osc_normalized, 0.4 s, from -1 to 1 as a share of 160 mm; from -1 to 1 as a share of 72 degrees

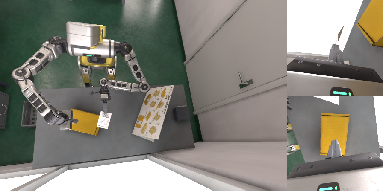R 539 -96 207, -1 34 -94, 100 2 0, 0. L 479 88 198, 99 6 -15, -15 -1 -99, 0. Base. Camera 681 140 1268, -29 20 -94, 5 98 19

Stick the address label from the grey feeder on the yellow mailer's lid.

[0.022, -0.006, -0.081, -0.001, 0.000, -0.057, 1.00, 0.003, -0.065, -0.037, 0.013, 0.006, 0.000, 1.00, 0.000, 0.000, 0.001]
